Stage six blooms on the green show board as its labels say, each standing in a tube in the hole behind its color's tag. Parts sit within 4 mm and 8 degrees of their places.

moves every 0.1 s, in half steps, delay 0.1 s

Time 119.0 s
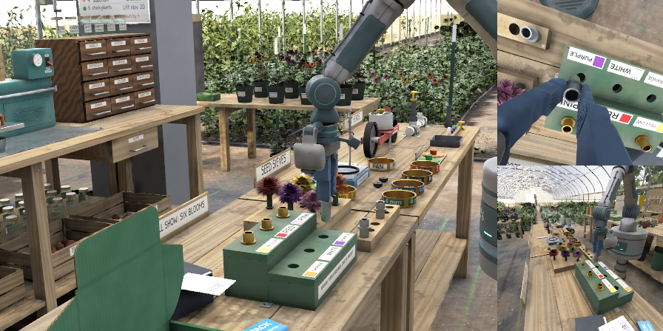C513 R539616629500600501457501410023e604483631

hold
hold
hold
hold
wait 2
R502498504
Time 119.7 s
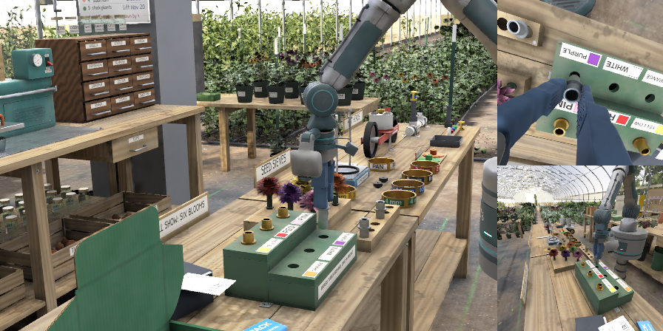C513 R537619627500600500457500410023e602485630

hold
hold
hold
R502512499
R502526499
R503536501
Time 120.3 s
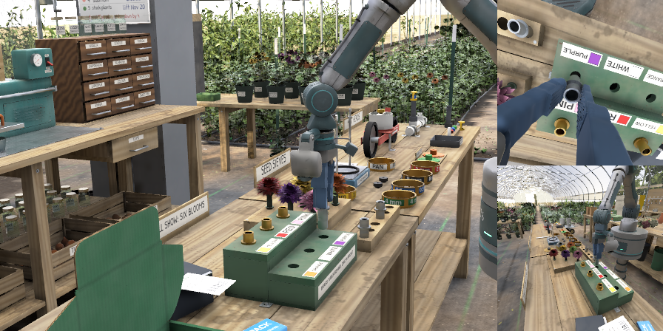C513 R537620628500600500457500410023e602485630

R503534501
R504546500
R503556501
R503552501
R503536501500500500513
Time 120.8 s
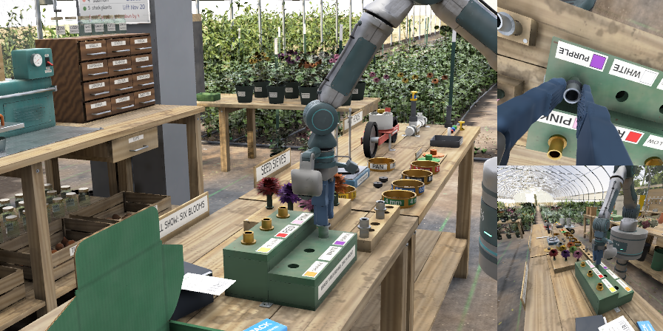C513 R537631628500600500457500410023e595492630

R502516499
hold
hold
R502498499
hold
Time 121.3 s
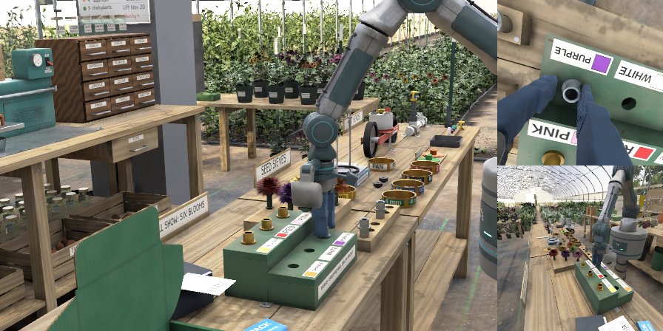C513 R537637627500600500457500410036e593495630

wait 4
R501478502
R504456503
R514436516
R530434535
R546456560
